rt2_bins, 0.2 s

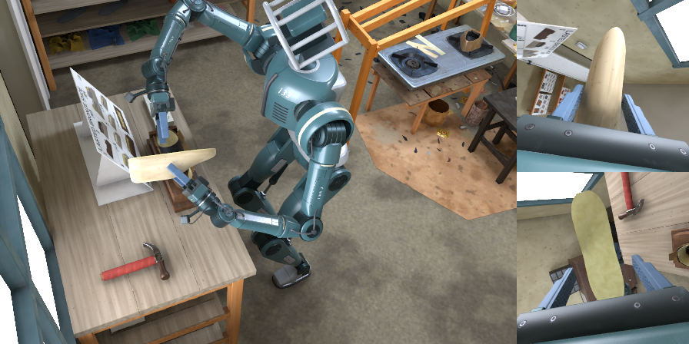R 522 72 330, 15 82 -56, -2 -56 -83, 90. L 532 158 279, 53 -70 48, 3 57 82, 62. Base. Camera 763 1140 1476, -30 -57 -77, -91 40 7

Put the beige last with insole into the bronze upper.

0 132 139 123 128 129 129 61 128 128 128 128 127 128 133 128 128 128
